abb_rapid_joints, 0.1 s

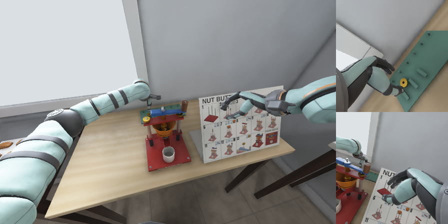R joints 78 87 -52 130 91 -53 85, 469 -145 1108, 7 50 -86, 97 17 18, 26, tips 13 20 105, 20 59 105, 6 59 105. L joints 79 46 -62 72 74 -84 83, 678 205 937, -1 0 -100, -97 -22 1, 46, tips 13 -10 104, 18 -68 105, 4 -68 105. Torso joints 230. Base. Head 8 33. Camera 156 12 1363, 75 11 -66, 13 -99 -2
T_ROB_R: MoveAbsJ [77.7,87.1,-51.7,129.9,91.2,-53.3,85.3], vmax, fine, tool0;
T_ROB_R: g_MoveTo 26.3;
T_ROB_R: Set_thumb [13.0,19.7,104.6];
T_ROB_R: Set_index [20.4,58.7,105.3];
T_ROB_R: Set_middle [5.8,58.6,105.2];
T_ROB_L: MoveAbsJ [78.8,45.7,-61.7,72.4,74.2,-83.6,83.3], vmax, fine, tool0;
T_ROB_L: g_MoveTo 45.9;
T_ROB_L: Set_thumb [12.9,-9.9,104.4];
T_ROB_L: Set_index [18.2,-68.4,105.1];
T_ROB_L: Set_middle [3.8,-68.5,105.1];
Set_torso [230.4];
Set_base [0.0,0.0,0.0];
Set_head [7.8,32.8];

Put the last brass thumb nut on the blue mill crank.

T_ROB_R: g_MoveTo 26.2;
T_ROB_R: Set_thumb [13.0,19.8,104.6];
T_ROB_R: Set_middle [5.8,58.0,105.2];
T_ROB_L: MoveAbsJ [77.1,43.0,-62.9,67.5,69.9,-82.3,88.3], vmax, fine, tool0;
T_ROB_L: g_MoveTo 46.2;
T_ROB_L: Set_thumb [13.0,-9.7,104.4];
T_ROB_L: Set_index [18.2,-68.6,105.1];
T_ROB_L: Set_middle [3.8,-68.6,105.1];
